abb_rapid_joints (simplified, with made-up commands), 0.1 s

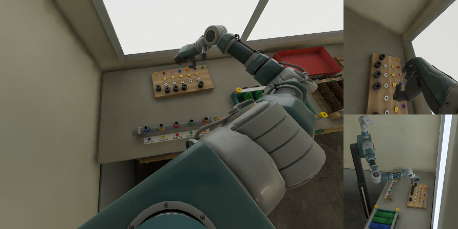R joints 7 64 -9 90 85 -58 -38, 498 -397 194, 1 0 -100, 82 58 0, 24, tips 16 20 107, 17 73 107, 6 44 74, -10 40 66, -21 39 60. Torso joints 906. Base. Head -34 66. Camera 102 -40 754, 33 -23 -91, -57 -82 0
MoveAbsJ [6.6,63.6,-8.6,90.4,84.8,-57.5,-37.6], v10, fine, tool0;
g_MoveTo 23.7;
Set_thumb [16.4,19.8,106.8];
Set_index [16.5,73.3,107.3];
Set_middle [6.1,43.7,74.3];
Set_ring [-9.8,40.4,66.0];
Set_little [-21.3,39.4,59.7];
Set_torso [906.4];
Set_base [0.0,0.0,0.0];
Set_head [-34.5,65.9];

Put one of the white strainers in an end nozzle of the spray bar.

MoveAbsJ [9.1,58.2,-11.6,81.8,83.5,-55.7,-45.0], v400, fine, tool0;
g_MoveTo 18.8;
Set_thumb [16.4,21.6,105.8];
Set_index [16.9,70.0,106.7];
Set_middle [6.1,43.7,73.7];
Set_ring [-9.8,40.7,65.8];
Set_little [-20.6,39.3,60.0];
Set_base [-0.2,0.0,0.0];
